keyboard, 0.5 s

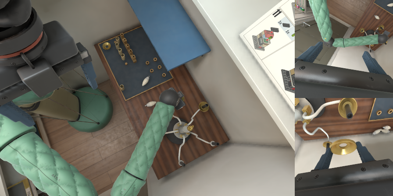R 197 883 216, 40 88 23, -55 3 83, 65. L -145 283 67, -3 96 -29, 77 20 61, 110. Base. Camera 1215, 2 97 24, 100 -2 0

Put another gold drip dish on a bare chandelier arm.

R> d102 r15 s85 e7 x5
